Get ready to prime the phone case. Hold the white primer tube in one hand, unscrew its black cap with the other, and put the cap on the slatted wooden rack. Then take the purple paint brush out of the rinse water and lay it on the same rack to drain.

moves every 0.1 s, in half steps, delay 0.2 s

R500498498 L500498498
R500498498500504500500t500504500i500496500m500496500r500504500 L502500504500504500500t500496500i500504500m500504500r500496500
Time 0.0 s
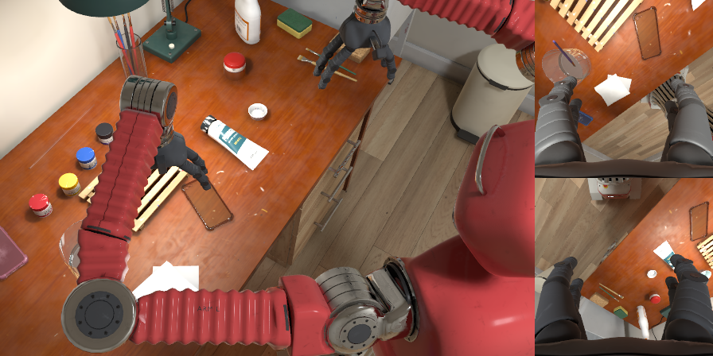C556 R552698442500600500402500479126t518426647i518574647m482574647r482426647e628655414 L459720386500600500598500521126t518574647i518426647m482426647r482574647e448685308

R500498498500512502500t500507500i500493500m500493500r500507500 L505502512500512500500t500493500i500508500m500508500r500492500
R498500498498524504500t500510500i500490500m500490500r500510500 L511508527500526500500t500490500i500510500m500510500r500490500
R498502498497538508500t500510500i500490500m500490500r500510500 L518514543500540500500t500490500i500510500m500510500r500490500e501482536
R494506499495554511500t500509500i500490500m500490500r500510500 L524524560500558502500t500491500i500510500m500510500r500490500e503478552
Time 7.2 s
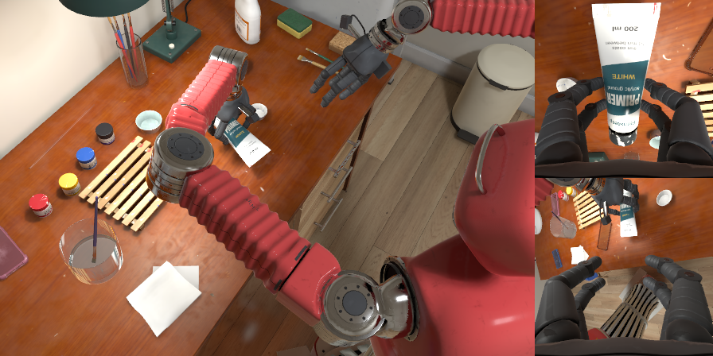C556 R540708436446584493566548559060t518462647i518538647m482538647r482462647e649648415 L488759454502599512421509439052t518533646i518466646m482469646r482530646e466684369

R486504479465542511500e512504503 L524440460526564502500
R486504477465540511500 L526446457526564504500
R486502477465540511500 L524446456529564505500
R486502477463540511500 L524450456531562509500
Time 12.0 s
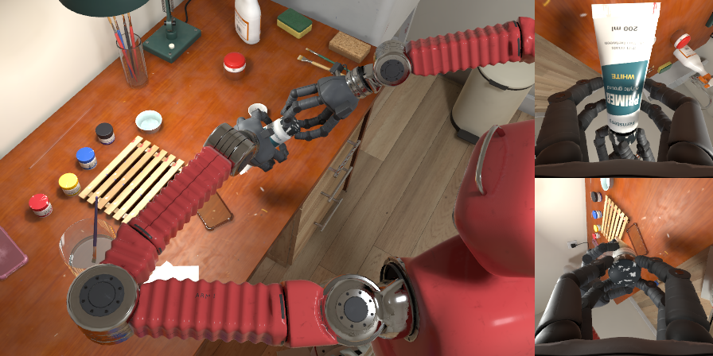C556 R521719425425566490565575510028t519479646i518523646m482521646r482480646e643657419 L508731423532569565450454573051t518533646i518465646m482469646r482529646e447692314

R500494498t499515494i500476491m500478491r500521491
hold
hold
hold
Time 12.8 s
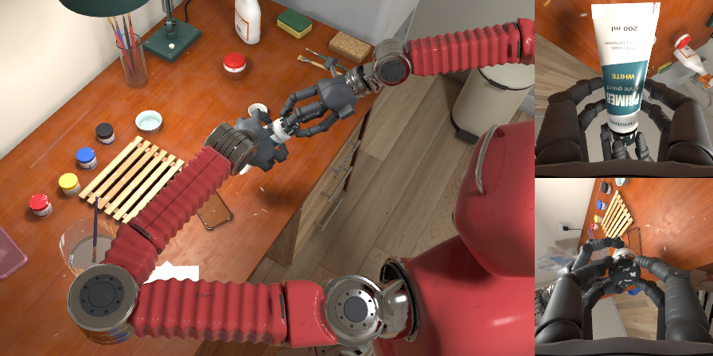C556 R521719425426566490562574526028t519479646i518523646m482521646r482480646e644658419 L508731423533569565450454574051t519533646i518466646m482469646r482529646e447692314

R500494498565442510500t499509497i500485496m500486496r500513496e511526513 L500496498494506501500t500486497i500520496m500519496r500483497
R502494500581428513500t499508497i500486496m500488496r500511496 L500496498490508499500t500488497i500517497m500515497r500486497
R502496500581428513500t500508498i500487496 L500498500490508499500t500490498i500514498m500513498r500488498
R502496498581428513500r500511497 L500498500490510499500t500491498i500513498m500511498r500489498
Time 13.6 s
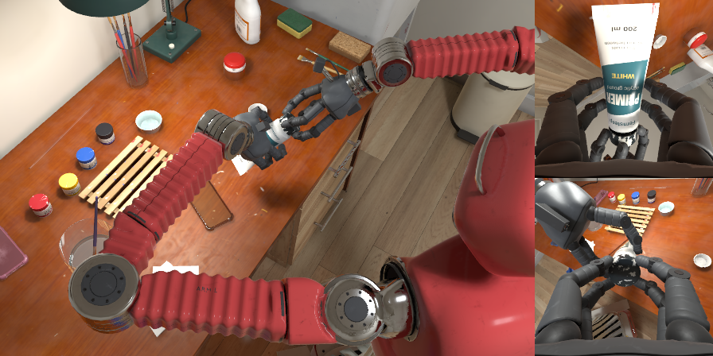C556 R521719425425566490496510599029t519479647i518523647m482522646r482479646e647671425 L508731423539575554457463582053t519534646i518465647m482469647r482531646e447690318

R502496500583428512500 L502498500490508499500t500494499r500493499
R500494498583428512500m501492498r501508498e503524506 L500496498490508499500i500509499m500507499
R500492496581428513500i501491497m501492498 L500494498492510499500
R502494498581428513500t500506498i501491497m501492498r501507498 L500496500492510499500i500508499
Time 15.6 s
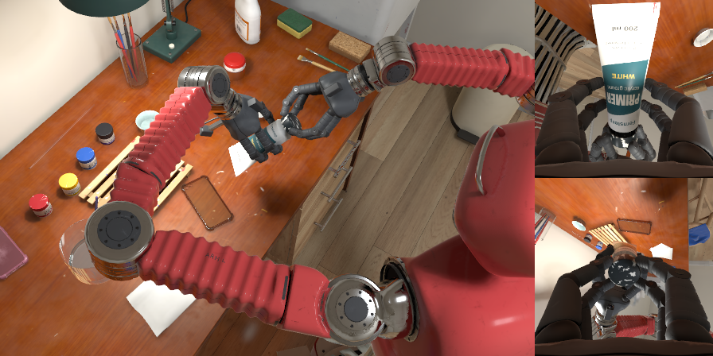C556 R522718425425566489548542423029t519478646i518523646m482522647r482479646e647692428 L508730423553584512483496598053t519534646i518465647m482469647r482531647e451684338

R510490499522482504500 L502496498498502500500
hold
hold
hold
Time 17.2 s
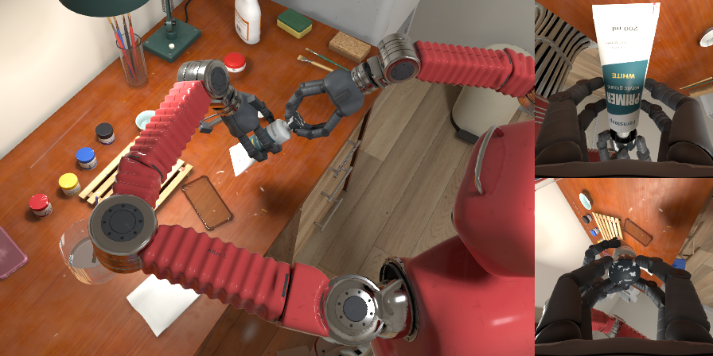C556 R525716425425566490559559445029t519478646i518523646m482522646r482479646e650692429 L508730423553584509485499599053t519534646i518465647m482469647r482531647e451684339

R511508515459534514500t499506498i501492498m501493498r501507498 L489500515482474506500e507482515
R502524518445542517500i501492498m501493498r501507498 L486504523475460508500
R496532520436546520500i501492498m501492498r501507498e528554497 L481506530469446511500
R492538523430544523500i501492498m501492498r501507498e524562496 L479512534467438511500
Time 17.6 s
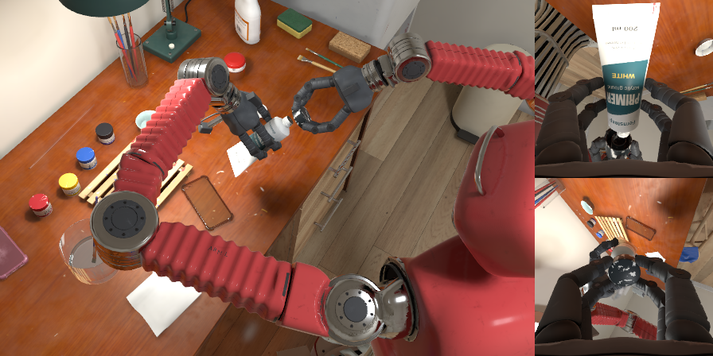C556 R527716428419557491543548423029t519478646i518523646m482522646r482479646e657698429 L506731425550586509472507596053t519534646i518465647m482469647r482531647e452681342

R492536523428542525500i501492498m501493498r501507498 L477512536469436511500
R492536521426538525500i501492498m501493498r501507498 L477516534469436513500
R490536521424534525500i501492498m501492498r501507498 L477518536471434513500e524478542
R490538523420530525500i501492498m501492498r501507498 L477524538473432515500e526478542
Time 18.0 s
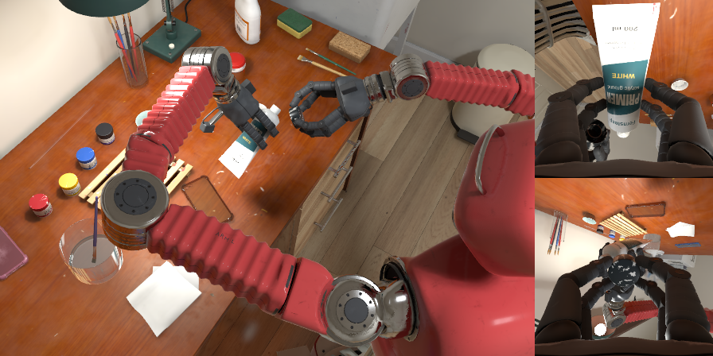C556 R525723433408539493511507401029t518478646i518523646m482522646r482479646e661711427 L502735433540591508434523572053t519534646i518465647m482469647r482531647e456678350

R490536523420526525500i501492498m501492498r501507498 L477528536475430514500e526482540
R490538521418522526500i501492498m501492498r501507498 L479532534477430514500e526490542
R490536521420518527500i501492498m501492498r501507498 L479532536481430514500e528490544
R490538521418514528500i501492498m501492498r501507498 L477538536483430514500e530492543
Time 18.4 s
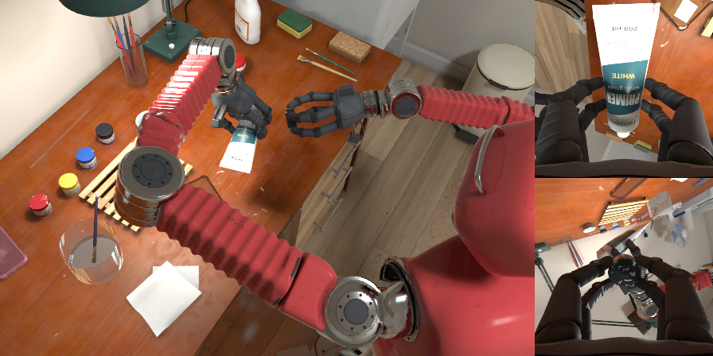C556 R523731438402519496494453412029t518478646i518523646m482522646r482479646e661728423 L497741440528596506407525528053t519534646i518465647m482469647r482531647e461675358

R490536521420510527500i501492498m501492498r501507498 L477540536485430513500
R490534519426504527500i501492498m501492498r501507498 L477544534485430513500
R492528517436502526500i501492498m501492498r501507498 L477546536487430515500e528524544
R495518511453502518500i501492498m501492498r501507498 L479550536491428515500
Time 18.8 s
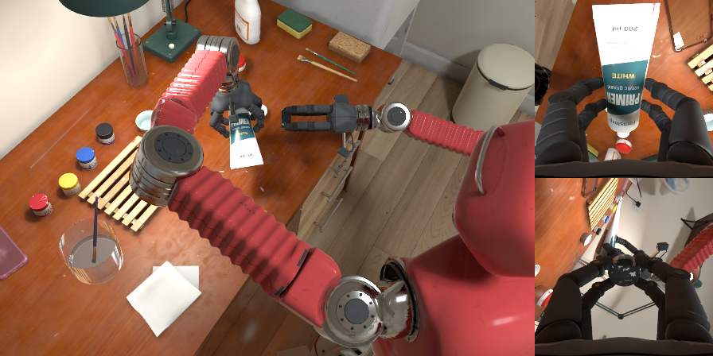C556 R521739443400499499501412453029t518478646i518523646m482522646r482479646e654751410 L492750448516599504404516477053t519534646i518465647m482469647r482531647e468675368

R497512506469500513500i501492498m501492498r501507498 L479556534493430517500
R498502502i501492498m501492498r501507498 L481558530495436514500e528540540
R500500500496500502500i501492498m501492498r501507498 L486556525497448512500e525542534
Ri501492498m501492498r501507499 L489556515499464508500e520536526
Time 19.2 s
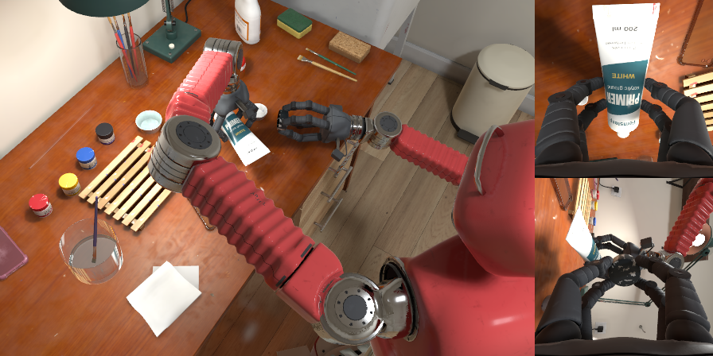C556 R520743446401486502513402482029t518478646i518523646m482522646r482479646e648759403 L486763456502600502429503430053t519534646i518465647m482469647r482531647e474681377

Ri501492498m501492498r501507499 L495546509501480506500e514528517
Ri501492498m501492498r501507498 L498534502e507520509
R500496496i501492498m501492498r501507498 L498524500e505514506
Ri501492498m501492498r501507498 L500512498e502504502
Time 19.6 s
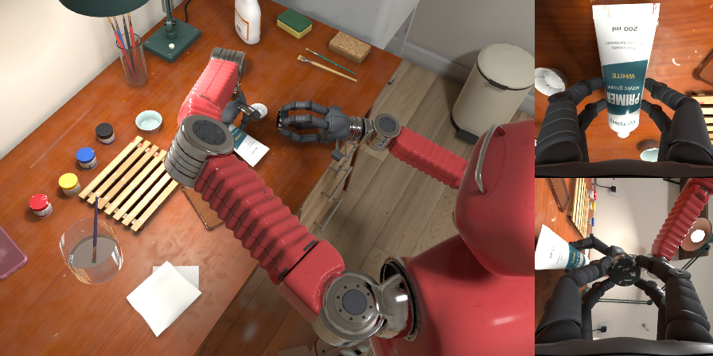C556 R520743446401486502513402482029t518478646i518523646m482522646r482479647e648759403 L485773459497600501443499418053t519534646i518465647m482469647r482531647e477688381

Ri501492498m501492498r501507498 L502504498
Ri501492498m501492498r501507498
Ri501492498m501492498r501507498 L502498498500500500500
Ri501492498m501492498r501507498
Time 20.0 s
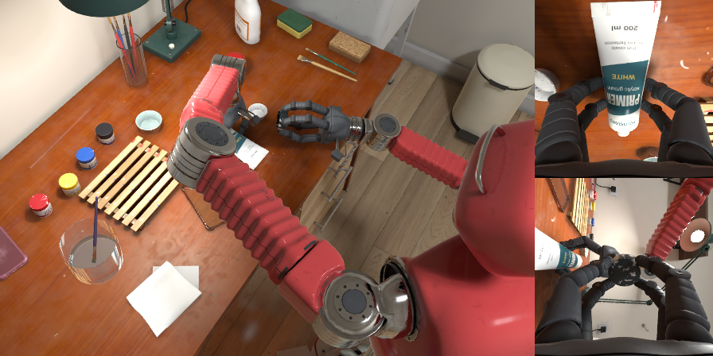C556 R520742446401486502513402482029t518478646i518523646m482522646r482479646e648758403 L484776459498600501443500418053t519534646i518465647m482469647r482531647e478689381

Ri501492498m501492498r501507498 Li501508498m501507498r501492498
Ri501492498m501492498r501507498 L500500498t500495499i501506499m501505499r501494499
Ri501492498m501492498r501507498 Lt500498500i500502500m500502500r500498500
Ri501492498m501492498r501507498 Lt500501500i500500501m500499500r500501500
Ri501492498m501492498r501507498 Li500499500
Ri501492498m501492498r501507498 Lt500501500m500499500r500501500
Ri501492498m501492498r501507498 Lt500501500i500499500m500499500r500501500
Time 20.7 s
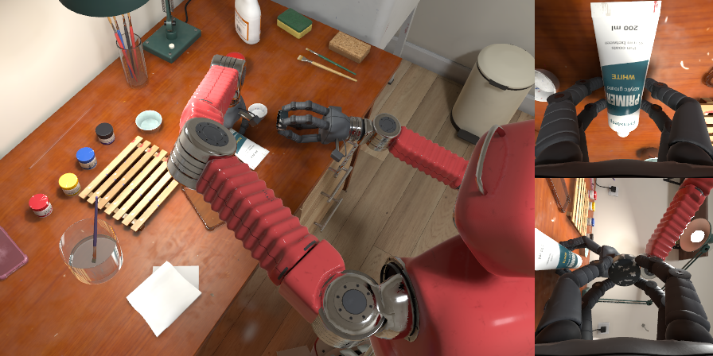C556 R520742446401486502513402482029t518478646i518523646m482522646r482479646e648758403 L484776459498600501443500418056t519535646i518464647m482467647r482532647e477689381

Ri501492498m501492498r501507498 Lt500503500i500497500m500497500r500503500
Ri501492498m501492497r501507498 Lt500505500i500495500m500493500r500507500
Ri501492498m501492497r501507498 Lt500504500i500496500m500493500r500507500
Ri501492498m501492498r501507498 Lt500502500i500499500
Ri501492498m501492498r501507498 L502494500
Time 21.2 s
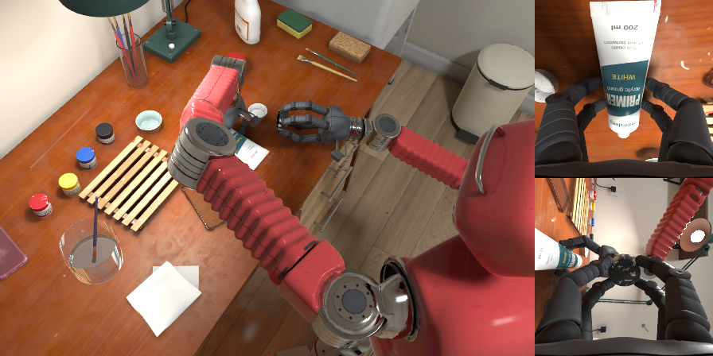C556 R520742446401486502513402482029t518478646i518523646m482522646r482479646e648758403 L484777459498600501443500418063t519539646i518460647m482464647r482536647e477689381

Rt500505499i501493499m501494499r501506499 L502486500t500503500i500498500m500496500r500504500
Ri501493498m501493498r501506498 L502476498
Ri501493498m501493498r501506498 L504458496502498496500
Ri501493498m501493498r501506498 L507440491501494492500
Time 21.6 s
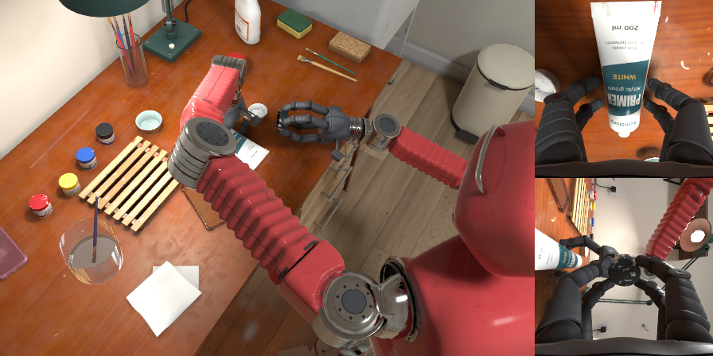C556 R520742446401486502513402482030t519478647i518524647m482522646r482479647e648758403 L485775459498600501443500418067t519541646i518459647m482459647r482541647e477688381

Rt499504499i501494499m501495499r501504499 L517424484503486484500
Ri501495499m501495499r501504499 L528416477502480474500e471466465
Ri501495499m501495499r501505499e505496506 L535414471503474462500
Ri501494499m501494499r501505499 L543414466500468454500
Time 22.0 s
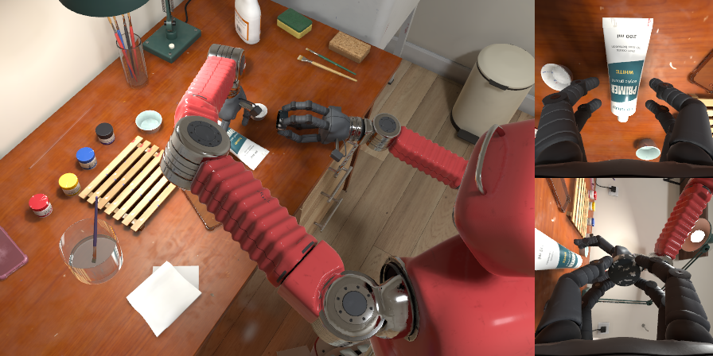C556 R520742446401486502513403482030t518478647i518524647m482522646r482479646e648758403 L487763457506600503449505414070t519543646i518457647m482457647r482543647e472682375

Ri501494499m501494499r501505499 L547418462497464448500
Ri501494499m501494499r501504499 L549416461495466448500e458498442
Ri501494498m501494498r501505498 L543424464494470452500e467496449
Ri501494499m501494498r501505499 L537434470494474458500
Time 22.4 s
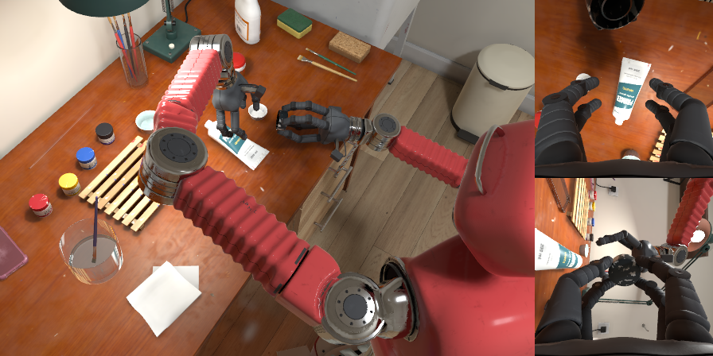C556 R520742446401486502513403482030t518478647i518524647m482523647r482479647e649758404 L497746451535593507473518405070t519543646i518457647m482457647r482543647e464680364

Ri501494499m501494498r501505499 L528456479495482468500
Ri501495499m501495499r501505499 L519468486496490478500
Ri501495498m501495498r501505498 L509482491497496490500
Rt500505498i501494498m501495498r501505498
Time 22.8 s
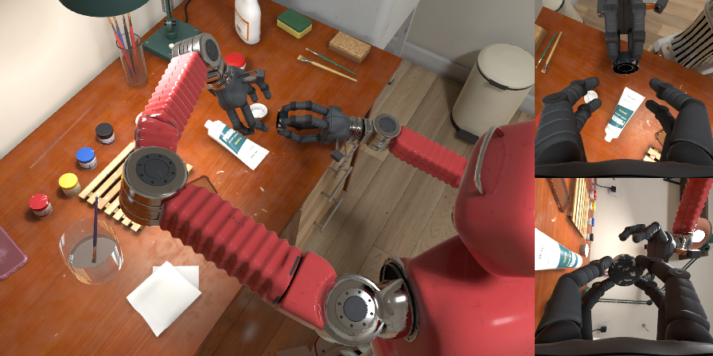C556 R520742446401487502513402482030t518478647i518524647m482522647r482479647e649758404 L504735445557582512494519402070t519543646i518457647m482457647r482543647e459680357

Ri501494498m501495498r501505498
Ri501494498m501494498r501504499
Ri501494499m501494499r501504500
Ri501494499m501494499r501504499
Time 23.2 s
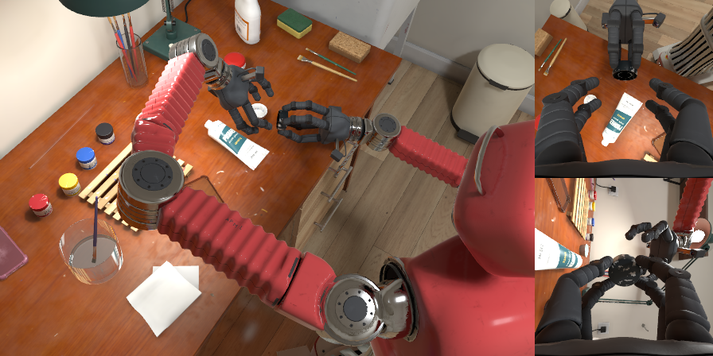C556 R520742446401487502513402482030t519478646i518524647m482523646r482479646e649758404 L505733445558580512495518402070t519543646i518457647m482457647r482543647e459680357

Ri501494499m501495499r501505499
Ri501494499m501495499r501505499 L502500498
Ri501494499m501495499r501505499
Ri501494499m501494499r501505499
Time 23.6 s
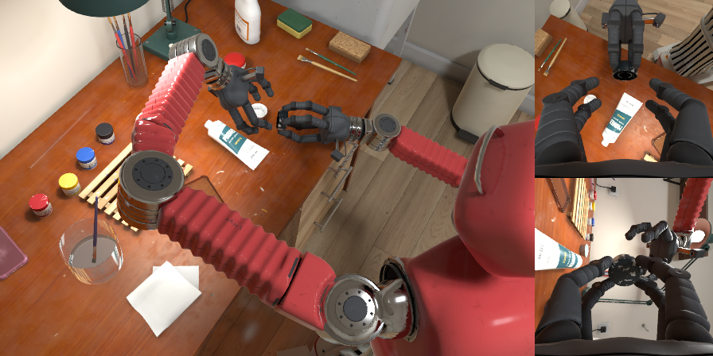C556 R520742446401486502513402482030t519478646i518524647m482523646r482479646e649758404 L505734445558580511495518402070t519543646i518457647m482457647r482543647e459680357

Ri501494498m501494498r501504499
Ri501494498m501494498r501504499 L500496498
Ri501494498m501494498r501504499 L502500500t500496500i500504500m500503500r500497500
Ri501494499m501495499r501505499 L508508499m500504500r500496500
Ri501494499m501495499r501505499 L518520500t500493500i500510499m500510499r500490499
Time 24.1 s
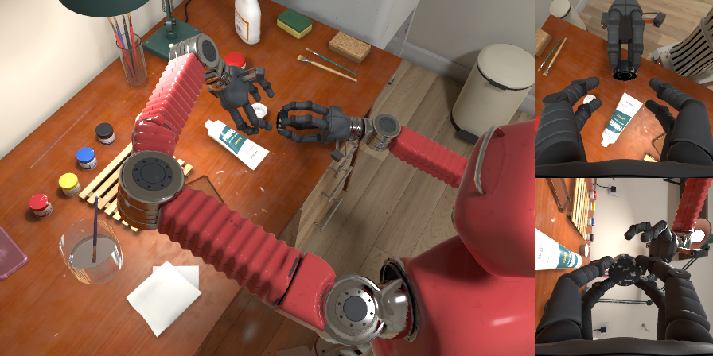C556 R520742446401486502513402482030t519478646i518524647m482522646r482479646e649758404 L505734445558580511495518402070t519543646i518457647m482457647r482543647e459681357

Ri501494499m501495499r501505499 L526530502t500499500i500501500m500502500r500498500
Ri501494499m501494498r501505499 L528534503
Ri501494499m501494498r501504499 L524530504
Ri501494499m501494498r501504499 L518522502
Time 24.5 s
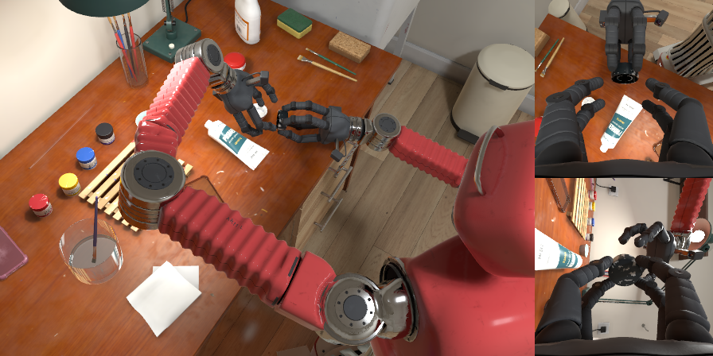C556 R520742446401487502513402482030t519478646i518524647m482523647r482479647e649758404 L509739445558580511495517402058t519538646i518463646m482463646r482536646e460683359

Ri501494499m501494499r501505499 L512512501
Ri501494499m501495499r501505499 L508506499
Ri501494498m501495498r501505499
Ri501494498m501494498r501505499
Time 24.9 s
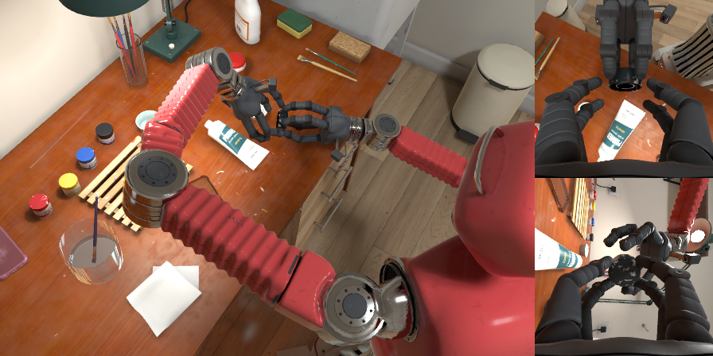C556 R520742446401487502513402482030t519478646i518524647m482523647r482479647e649758404 L512743446558580511495518402062t519539646i518461647m482461647r482538647e460684360

Ri501494498m501494498r501504499
Ri501494499m501494499r501505499 Lt500497500i500503500m500504500r500496500
Ri501494499m501495499r501505499 Lt500493500i500507500m500507500r500493500
Ri501494499m501494499r501505499 Lt500490500i500510500m500510500r500490500
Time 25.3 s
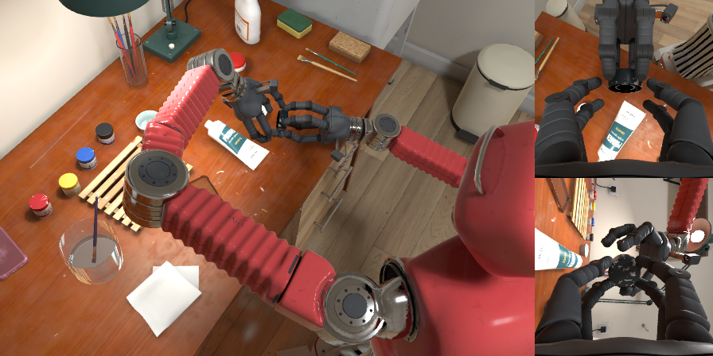C556 R520742446401486502513403482030t519478646i518524647m482522646r482479647e649758404 L513744446558580511495518402061t519539646i518461647m482462647r482538647e460684360

Ri501494498m501494498r501505498 Lt500489500i500512500m500511500r500489500
Ri501494498m501494498r501505498 Lt500498500i500504499m500504499r500496499
Ri501494498m501494498r501505498 Lt500496499i500507498m500508498r500492498
Ri501494499m501495498r501505499 Lt500492498i500512497m500511497r500489497
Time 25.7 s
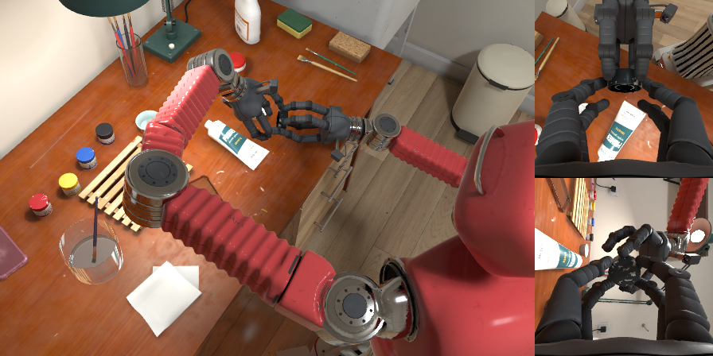C556 R520742446401486502513402482030t519478646i518524647m482522647r482479646e649758404 L513744446558580511495518402043t519530647i518471647m482472647r482527647e460684360

Ri501494499m501494498r501505499 Lt500490498i500513497m500512497r500488497
Ri501494499m501494498r501504499 Lt500487497i500515497m500511497r500489497
Ri501494499m501494499r501505499 Lt500486497m500508498r500492498
Ri501494499m501494499r501505499 Li500515496
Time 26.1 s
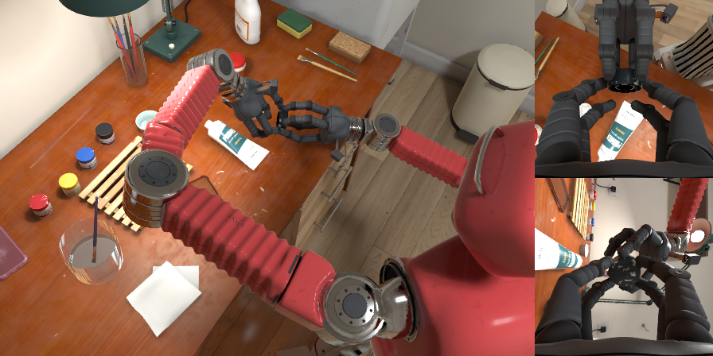C556 R520742446401486502513403482030t519478646i518524647m482523646r482479646e649758404 L513744446558580511495518402041t519530646i518472646m482484643r482516643e460684360

Ri501494499m501494499r501505499 Lt500487497i500516496m500502500r500498500
Ri501494498m501494498r501505499
Rt500502499i501497499m501497499r501502499
Rt500501500i500499500m500500499r500501500
Rt500499500i500501500m500501500r500499500
Ri500501500m500501500
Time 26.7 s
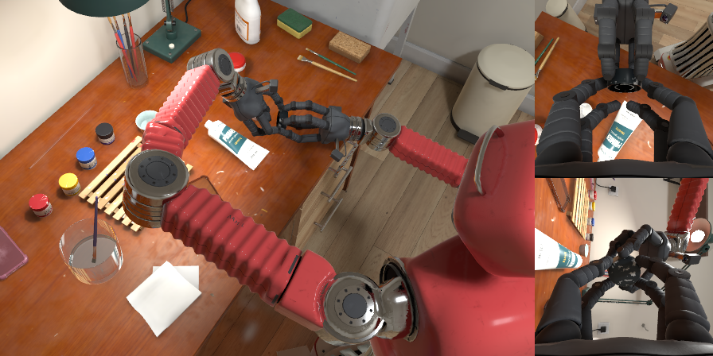C556 R520742446401486502513403482032t519477647i518525647m482524646r482478647e649758404 L513744446558580511495518402041t519529647i518472646m482488643r482512643e460684360

Rt500499500i500501500m500501500r500499500
Rt500499500i500502500m500501500r500499500
Rt500495500i500505500m500505500r500494500
Rt500493500i500507500m500508500r500490500
Ri500505500r500492500
Rm500503500r500496500
hold
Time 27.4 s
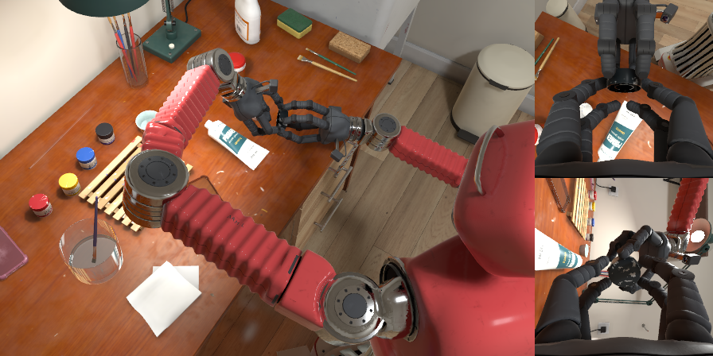C556 R520742446401487502513402482046t519470647i518531647m482532647r482469647e649758404 L513744446558580512495518402041t519529647i518472646m482488643r482512643e460684360

Rr500501500
R506498499t500496500i500503500m500503500r500497500 L496496498
R514498499t500495500i500505500m500504500r500496500 L492496499
R528500495m500504500 L478496496502500504500e495490492
R545500492r500497500 L461498490505500510500
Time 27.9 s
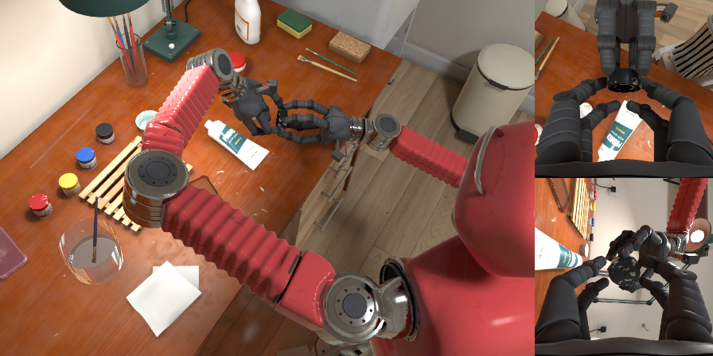C556 R521743446401487502513402482051t519466647i518533647m482533647r482467647e650758404 L512744446558580512495518402041t519529647i518472646m482488643r482512643e460684360

R564498480 L440500481508502521500
R577494467 L423506471511502533500
R586488452 L408510464516504545500
R591482437e608494478 L402512459519506552500e476478438
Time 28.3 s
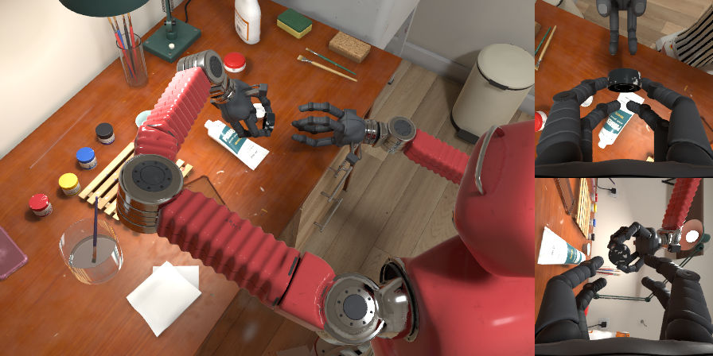C556 R533743442401487502513402482056t519464647i518536647m482535647r482464647e662760401 L500745443547587515492522403041t519528647i518472646m482488643r482512643e457682354

R584480432e602488477 L402514457517506557500e481480442
R577480439e590488474 L402516457513506559500
R556484451e564492474 L402518457511506557500e481512446
R539488464e544494480 L398520457509506559500e481524448
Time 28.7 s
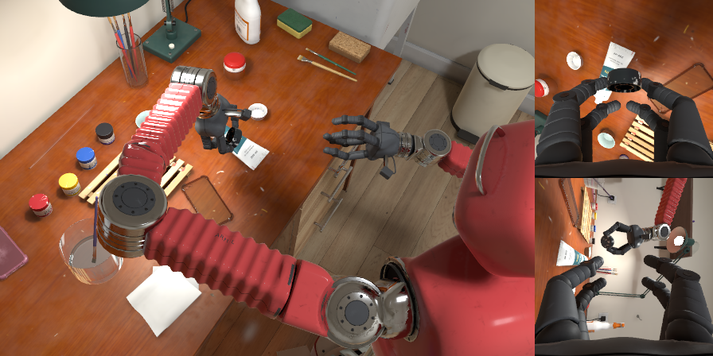C556 R550740430401487503512402482056t519464647i518536647m482535647r482464647e683758397 L479749435513596525478528406041t519528647i518472646m482488643r482512643e453679342

R522492480e523498486 L398520457507506560500e481536449
R509494491e507502493 L402520457505506560500
Re500504496 L400520457503506560500
L400520457501504560500e489532463
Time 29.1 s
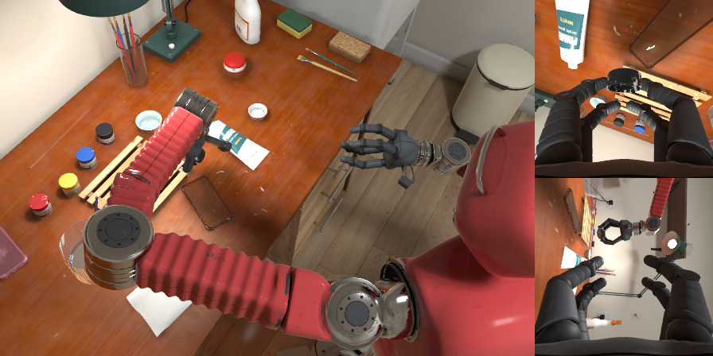C556 R556738425401487502513402482056t519464647i518536647m482535647r482464647e690756394 L455754426471590532462519410041t519528647i518472646m482488643r482512643e449685331

L406526460499502556500e491534471
Re500502502 L420534465498502548500e494536478
L437540474499502538500e499532490
L460546482500500524500
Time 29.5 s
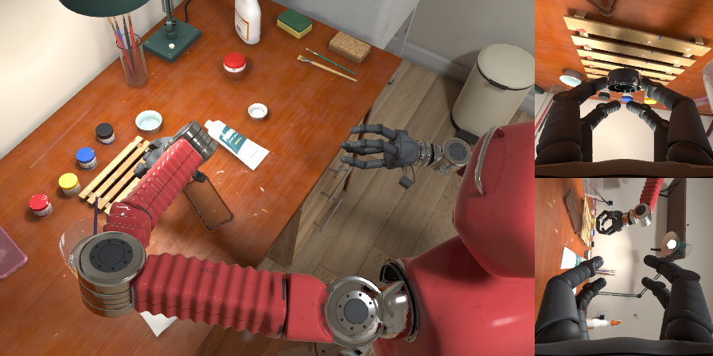C556 R556738425401487502513402482056t519464647i518536647m482535647r482464647e690757395 L438758420444576533455506411041t519528647i518472646m482488643r482512643e447691325

L481542492501500512500
L494536497
L500524498
L502514498500500500500
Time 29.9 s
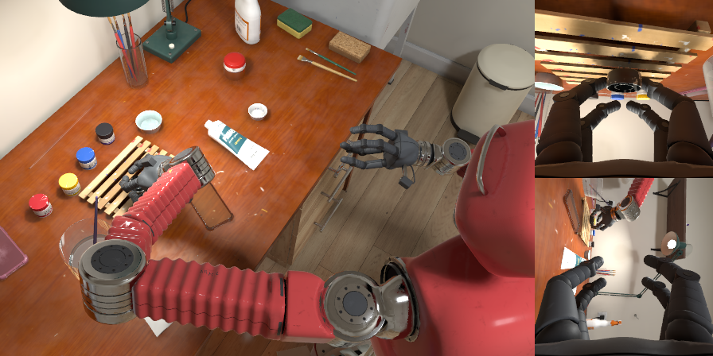C556 R555738425401487502513402482056t519464647i518536647m482535647r482464647e689757394 L431767417435569533455500411041t519528647i518472646m482488643r482512643e447695325

hold
L500500498
hold
L500498498
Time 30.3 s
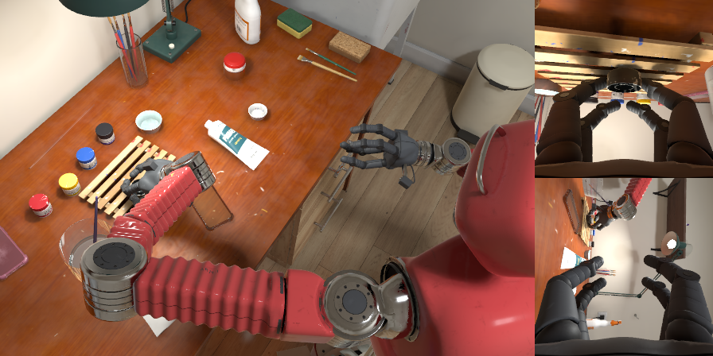C556 R556738425401486502513403482056t519464647i518536647m482535647r482464647e689757394 L432769417435569533455500411041t519528647i518472646m482488643r482512643e448695326

hold
Lt500494499i500508499
Lt500501500i500501500
Li500499500m500499500r500501500
hold
Lt500500499i500499500m500498500r500502500
Lt500501500m500498500r500502500
Lt500505500i500495500m500494501r500506501
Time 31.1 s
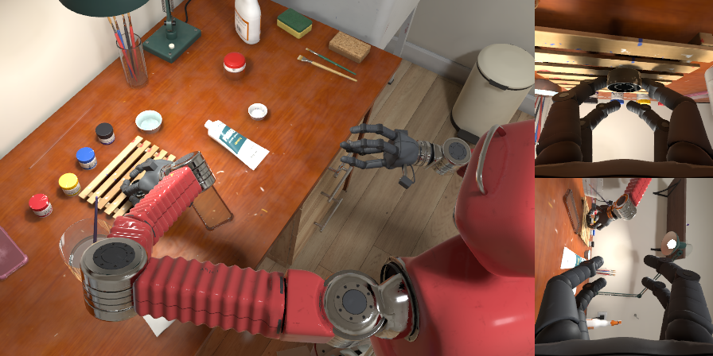C556 R555738425401486502513403482056t519464647i518536647m482535647r482464647e689757394 L432769417435569533455500411045t519530647i518470647m482487643r482512643e448695326

Lt500508501i500492500m500484503r500516503
Lt500508500i500492500m500480503r500520503
Lt500504500i500495500m500483503r500517503
Lt500500499i500499499m500489501r500511501
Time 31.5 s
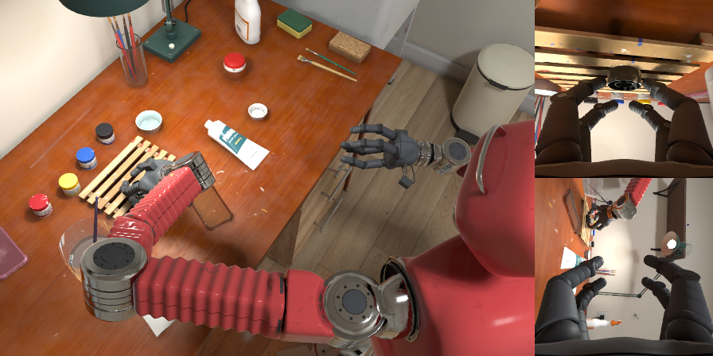C556 R555738425401486502513403482056t519464647i518536647m482535647r482464647e689757394 L432769417435569533455500411056t519536647i518465647m482478645r482522645e448695326

Lt500498500i500501500
L500490498r500503500
L500480498i500501500
L500464500
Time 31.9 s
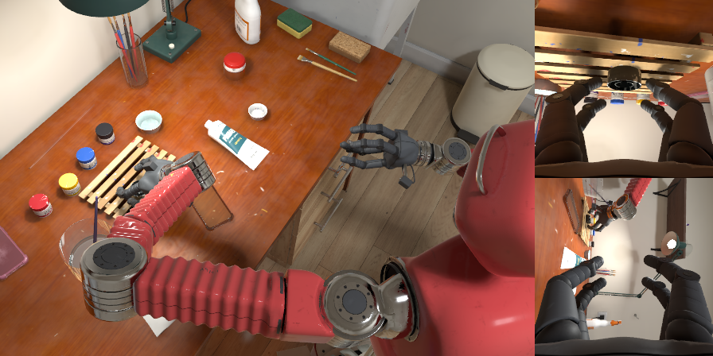C556 R555738425401486502513403482056t519464647i518536647m482535647r482464647e689757394 L432769417435569533455500411059t519537646i518462647m482464646r482536646e447695326

L500448500
L502442500
L502454498
L500470498
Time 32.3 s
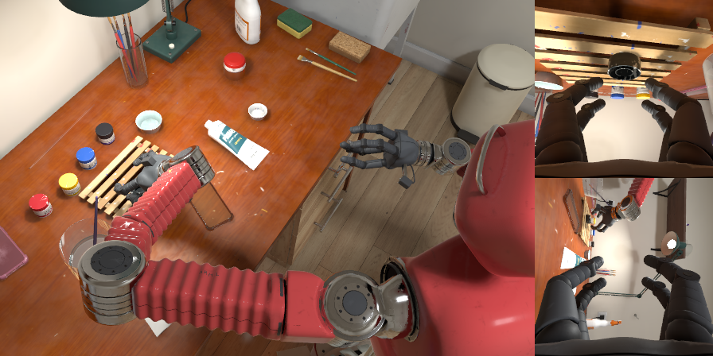C556 R555738425401486502513403482056t519464647i518536647m482535647r482464647e689757394 L432762417435569533455500411058t519537647i518463647m482463646r482537646e447694323

hold
hold
L500496500
hold
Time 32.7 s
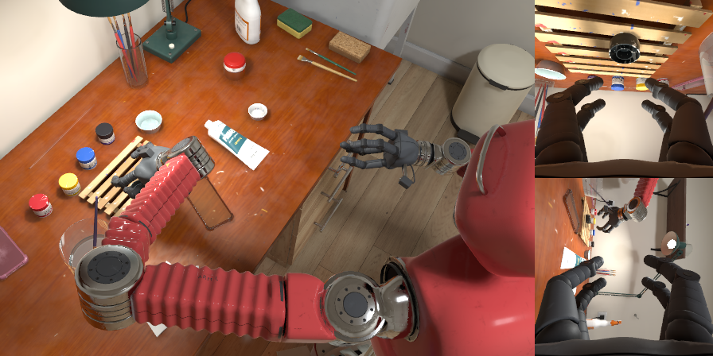C556 R555738425401486502513402482056t519464647i518536647m482535647r482464647e689757394 L432757417435569533455500411058t519537647i518463647m482463646r482537646e447693322

Lt500502501i500498501m500498501r500502501
Lt500511503i500489503m500489503r500511503
Lt500521503i500476503m500476503r500524503
Lt500532500i500469500m500468500r500532500
Lt500524498i500473497m500473497r500527497
Lt500518496m500484497
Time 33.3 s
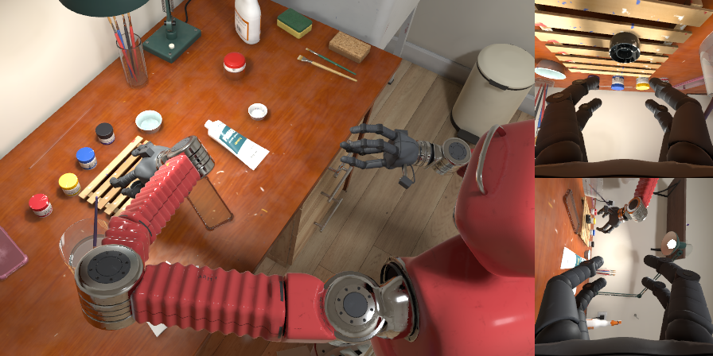C556 R555738425401486502513403482056t519464647i518536647m482535647r482464647e689757394 L432757417435569533455500411089t519552650i518447650m482448650r482552650e447693322

hold
hold
Lt499500500
L500494496502498498500t500492500i500503500m500504500r500496500
